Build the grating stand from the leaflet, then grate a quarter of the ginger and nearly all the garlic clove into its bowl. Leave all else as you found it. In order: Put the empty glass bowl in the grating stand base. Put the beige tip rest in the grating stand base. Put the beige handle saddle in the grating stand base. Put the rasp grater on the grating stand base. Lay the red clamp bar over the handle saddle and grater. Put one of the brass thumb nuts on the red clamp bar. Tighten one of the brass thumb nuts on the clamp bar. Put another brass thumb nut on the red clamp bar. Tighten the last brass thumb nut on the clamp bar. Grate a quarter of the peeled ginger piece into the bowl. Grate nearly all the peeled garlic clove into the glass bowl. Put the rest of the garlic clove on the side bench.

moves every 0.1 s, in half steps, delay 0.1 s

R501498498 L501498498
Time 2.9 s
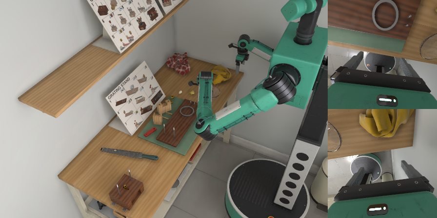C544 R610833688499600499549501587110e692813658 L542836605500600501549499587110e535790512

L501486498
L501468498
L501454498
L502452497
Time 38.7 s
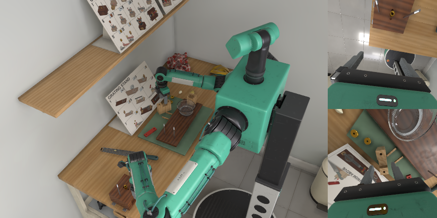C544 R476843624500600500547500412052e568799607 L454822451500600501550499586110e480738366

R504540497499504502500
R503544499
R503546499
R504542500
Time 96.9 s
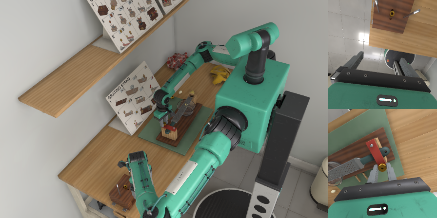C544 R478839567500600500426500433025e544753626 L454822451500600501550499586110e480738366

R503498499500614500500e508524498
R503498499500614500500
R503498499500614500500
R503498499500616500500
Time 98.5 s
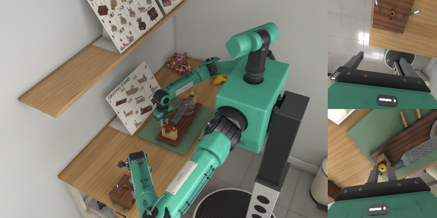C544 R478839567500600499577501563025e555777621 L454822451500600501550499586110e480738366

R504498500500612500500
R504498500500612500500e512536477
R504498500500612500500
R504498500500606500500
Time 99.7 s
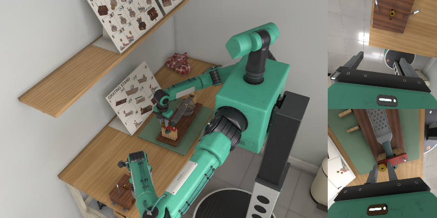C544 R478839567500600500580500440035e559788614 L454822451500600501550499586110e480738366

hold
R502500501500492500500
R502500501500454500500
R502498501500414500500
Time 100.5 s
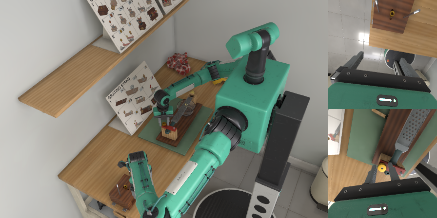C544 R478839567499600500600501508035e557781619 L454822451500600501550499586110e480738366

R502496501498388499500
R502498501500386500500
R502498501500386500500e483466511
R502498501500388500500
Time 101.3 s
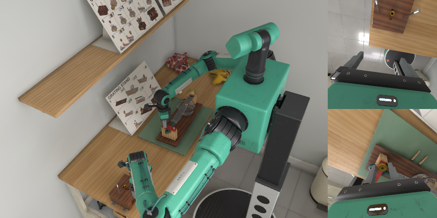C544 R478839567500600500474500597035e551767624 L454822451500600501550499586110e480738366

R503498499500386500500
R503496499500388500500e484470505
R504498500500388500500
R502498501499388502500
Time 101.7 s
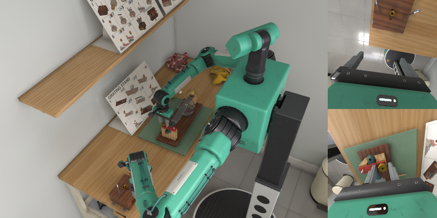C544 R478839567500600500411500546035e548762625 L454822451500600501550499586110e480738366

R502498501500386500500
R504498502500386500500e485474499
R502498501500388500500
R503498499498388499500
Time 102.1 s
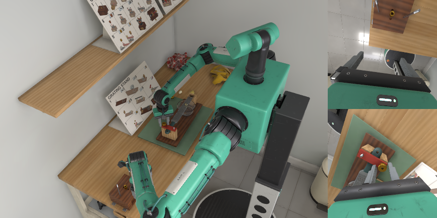C544 R478839567500600500406500466035e546756626 L454822451500600501550499586110e480738366

R503498499500388500500e487474500
R504498502499388502500
R504498502499386502500
R503498499500386500500
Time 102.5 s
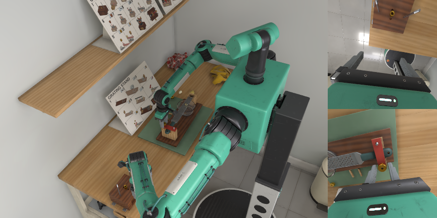C544 R478839567499600500452500412035e543751626 L454822451500600501550499586110e480738366

R503496499500388500500e485478494
R502498501500396500500
R502498501500432500500
hold
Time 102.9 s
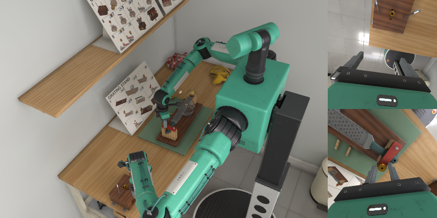C544 R478839567499600500530500404035e541747626 L454822451500600501550499586110e480738366

R504498502
hold
R504500502500500500494
hold
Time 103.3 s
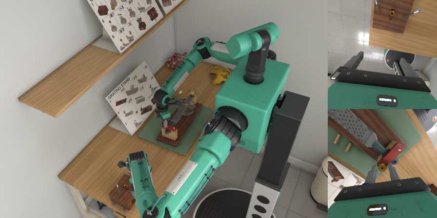C544 R478839567500600500540500409035e541746626 L454822451500600501550499586110e480738366

hold
R503498499500500500494
hold
R503498499499500502494
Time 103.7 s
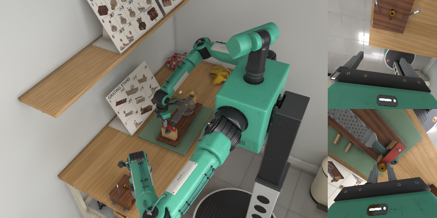C544 R478839567500600500541500409026e541746626 L454822451500600501550499586110e480738366

hold
R503498499500500500494
hold
hold
R503498499500546500500
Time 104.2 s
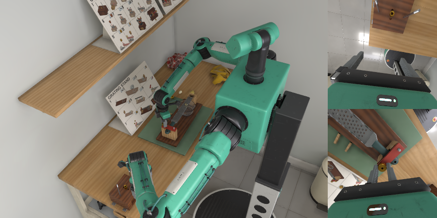C544 R478839567500600500541500409025e541746626 L454822451500600501550499586110e480738366

R503498499500592500500
R503498499500612500500e508516502
R503498499500614500500
R503498499500612500500
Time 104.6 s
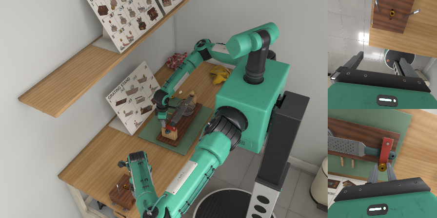C544 R478839567500600500479500402025e542749626 L454822451500600501550499586110e480738366

R503498499500612500500
R503498499500612500500e508522498
R503498499500612500500
R503498499500612500500
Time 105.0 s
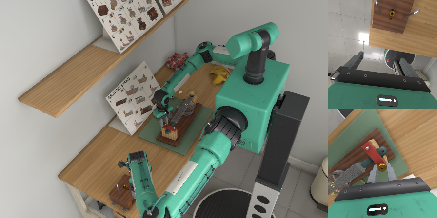C544 R478839567500600500414500449025e545754626 L454822451500600501550499586110e480738366

R503498499500612500500e510522499
R503498499500612500500
R503498499500614500500
R503498499500614500500
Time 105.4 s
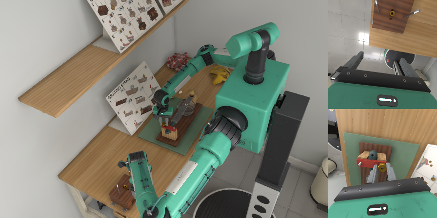C544 R478839567500600500402500518025e547758626 L454822451500600501550499586110e480738366

R503498499500612500500e510526494
R503498499500612500500
R503498499500614500500
R503498499500614500500e511528492
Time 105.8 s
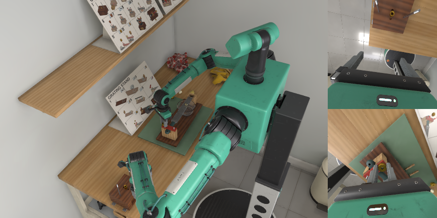C544 R478839567500600500455500589025e550764625 L454822451500600501550499586110e480738366

R504498500500612500500
R504498500500612500500
R504498500500612500500
R503498499500612500500e509530487
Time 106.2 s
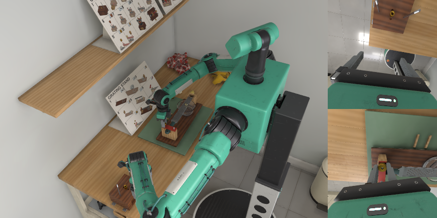C544 R478839567500600500535501594025e552771623 L454822451500600501550499586110e480738366

R503498499500612500500
R504498500500612500500
R504498500500612500500e512534482
R504498500500612500500
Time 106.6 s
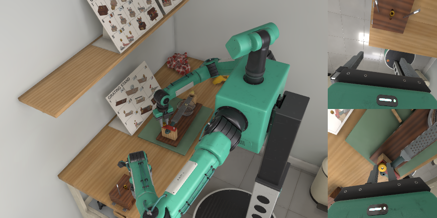C544 R478839567500600499592501538025e555778621 L454822451500600501550499586110e480738366

R504498500500614500500
R504498500500614500500e511534476
R504498500500606500500
R504498500500566500500
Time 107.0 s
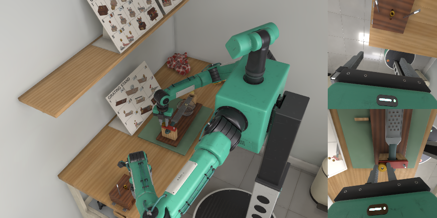C544 R478839567499600499591500458025e559785616 L454822451500600501550499586110e480738366

R504498500500524500500
hold
hold
R504498500500500500510
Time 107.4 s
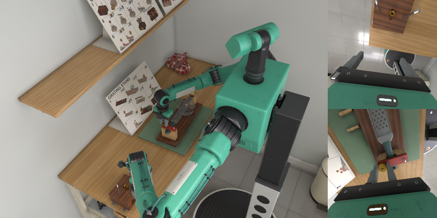C544 R478839567499600499581500441025e560788614 L454822451500600501550499586110e480738366

hold
hold
hold
R502498501500492500500
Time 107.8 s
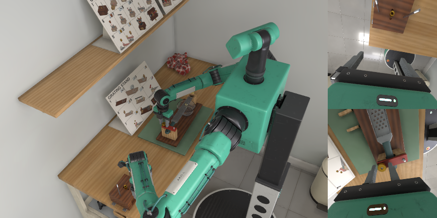C544 R478839567499600499580500441035e560788614 L454822451500600501550499586110e480738366

R502498501500454500500
R502498501500412500500e484468521
R502498501500392500500
R504498502500388500500
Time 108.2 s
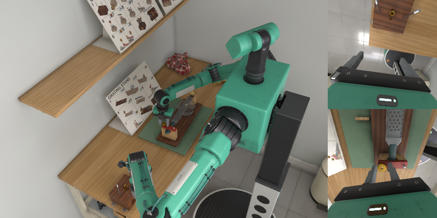C544 R478839567500600500598500479035e558785616 L454822451500600501550499586110e480738366

R504498502500388500500e483462518
R502496501500388500500
R502496501498388499500
R503498499498388499500e483466514
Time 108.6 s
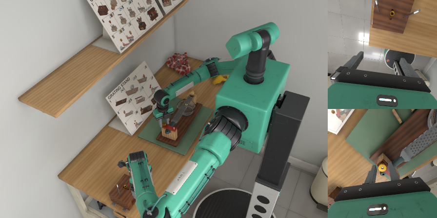C544 R478839567499600500587500549035e555777621 L454822451500600501550499586110e480738366

R502498501500388500500
R504498502500386500500
R504498500498388499500
R503498499498388499500e485468508
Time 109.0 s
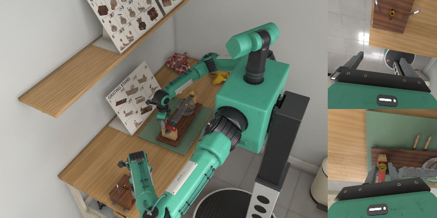C544 R478839567500600500513500599035e552770623 L454822451500600501550499586110e480738366

R502498501500388500500
R502498501499388502500
R503498499500388500500e486470506
R502496501500386500500
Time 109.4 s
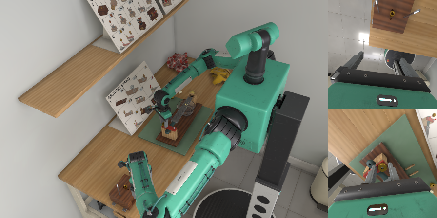C544 R478839567500600500437500578035e550764625 L454822451500600501550499586110e480738366

R502496501500386500500
R504498502500388500500
R503498499500388500500e486472501
R503500499500388500500
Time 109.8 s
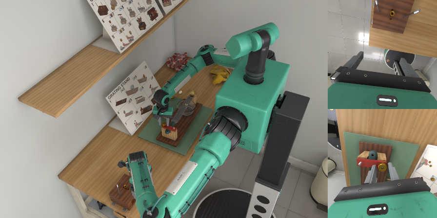C544 R478839567500600500401500517035e547759626 L454822451500600501550499586110e480738366

R502498501500388500500
R504498502498388499500
R502496501497388501500e488474501
R504498500499386502500
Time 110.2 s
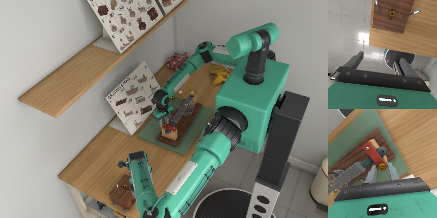C544 R478839567500600500427500431035e544754626 L454822451500600501550499586110e480738366

R502498501499388502500
R503498499500388500500
R502498501500388500500e487478495
R503498499500394500500
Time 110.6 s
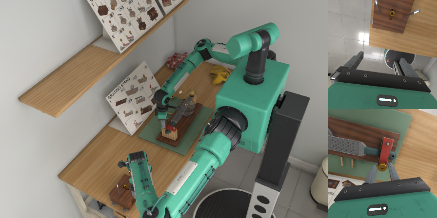C544 R478839567500600500501500400035e542749626 L454822451500600501550499586110e480738366

R504498502500434500500
R504498502500474500500
R504498502
hold
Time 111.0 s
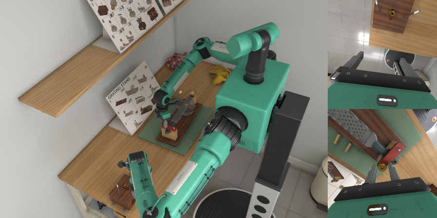C544 R478839567500600500541500409035e541746626 L454822451500600501550499586110e480738366

R502498501499502502494
hold
R504498500500500500494
R504498500
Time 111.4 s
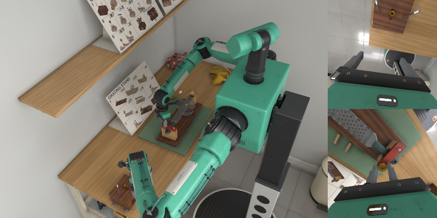C544 R478839567499600500540500408026e541746626 L454822451500600501550499586110e480738366

R504498500500500500494
hold
R504498500500500500494
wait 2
R504498500500546500500
R504498500500592500500
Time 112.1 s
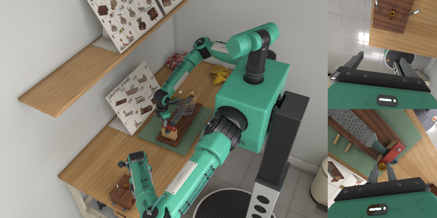C544 R478839567499600500537500407025e541746626 L454822451500600501550499586110e480738366

R504498500500612500500e505520498
R504498500500612500500
R504498500500614500500
R504498500500614500500e505518498
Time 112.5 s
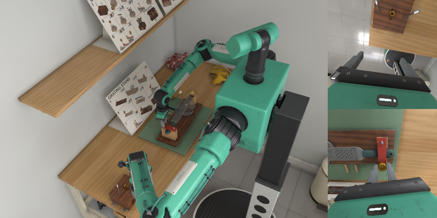C544 R478839567499600500469500405025e543750626 L454822451500600501550499586110e480738366

R504498500500612500500
R503498499500612500500
R503498499500614500500
R503498499500614500500e509526496
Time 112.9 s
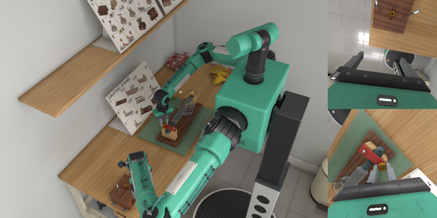C544 R478839567499600500405499468025e545754626 L454822451500600501550499586110e480738366

R503498499500612500500
R503498499500612500500
R503498499500612500500e509524496
R503498499500614500500
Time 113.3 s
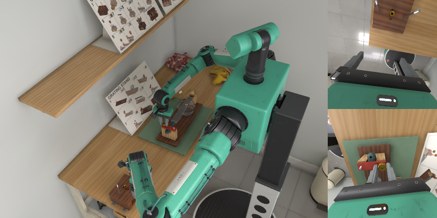C544 R478839567500600500412500547025e548760626 L454822451500600501550499586110e480738366

R503498499499612502500
R503498499499612502500e514526496
R503498499500612500500
R503498499500614500500
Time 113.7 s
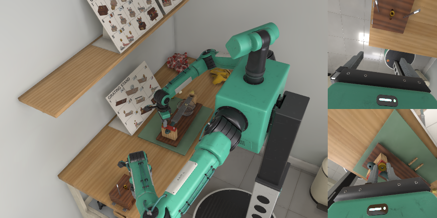C544 R478839567499600500475500597025e550765625 L454822451500600501550499586110e480738366

R502498501500614500500
R504498500500614500500e512528491
R504500500500612500500
R502500501500614500500
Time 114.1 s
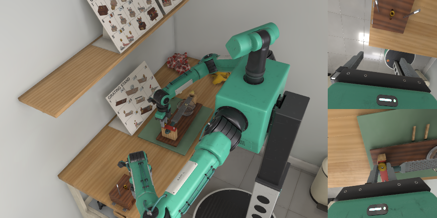C544 R478838567500600500554500584026e553772623 L454822451500600501550499586110e480738366

R502500501502614501500
R504500502502614501500e511532483
R504500502502614501504
R504500502500614500500
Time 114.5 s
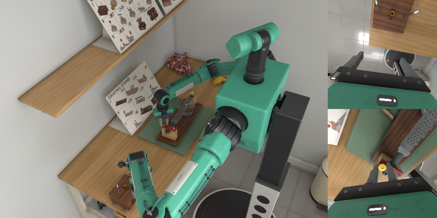C544 R478838567500600500598500518026e556779620 L454822451500600501550499586110e480738366

R504500500500614500500e511534479
R503500499502606501500
R503500499501566498500
R503498499500526500500
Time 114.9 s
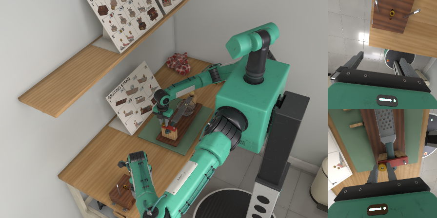C544 R478838567499600500583500445026e559786616 L454822451500600501550499586110e480738366

hold
hold
R504498500500500500510
hold
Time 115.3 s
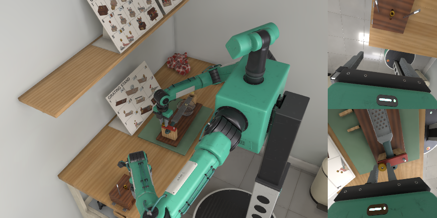C544 R478838567500600500580500440026e559787615 L454822451500600501550499586110e480738366

hold
hold
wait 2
R502478501
R505458507500496500505
